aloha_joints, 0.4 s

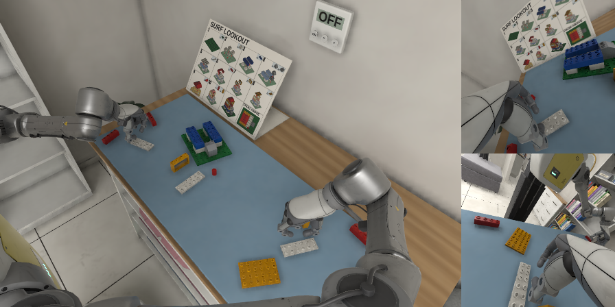R joints 75 64 -94 68 -44 86 56, 589 -322 869, 0 0 -100, -66 75 0, 11, tips 16 31 122, 18 70 124, 7 47 80, -11 44 71. L joints 25 57 -37 134 26 -95 75, 551 297 857, 1 0 -100, -96 -28 -1, 11, tips 16 -31 122, 18 -70 124, 7 -47 80, -11 -44 72. Torso joints 658. Base. Camera 182 -453 1585, 51 46 -73, 66 -75 0
[0.444, 0.995, -0.648, 2.345, 0.454, -1.662, 1.317, 0.11, 0.016, -0.031, 0.122, 0.018, -0.070, 0.124, 0.007, -0.047, 0.080, -0.011, -0.044, 0.072, 1.310, 1.114, -1.637, 1.179, -0.767, 1.495, 0.985, 0.11, 0.016, 0.031, 0.122, 0.018, 0.070, 0.124, 0.007, 0.047, 0.080, -0.011, 0.044, 0.071, 0.658, 0.000, 0.000, 0.000]

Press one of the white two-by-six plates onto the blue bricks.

[0.445, 0.995, -0.649, 2.344, 0.454, -1.663, 1.317, 0.11, 0.016, -0.031, 0.122, 0.018, -0.070, 0.124, 0.007, -0.047, 0.081, -0.011, -0.044, 0.072, 1.261, 1.200, -1.608, 1.270, -0.705, 1.307, 1.207, 0.10, 0.017, 0.032, 0.123, 0.018, 0.070, 0.124, 0.007, 0.047, 0.080, -0.011, 0.043, 0.071, 0.658, 0.000, 0.000, 0.000]
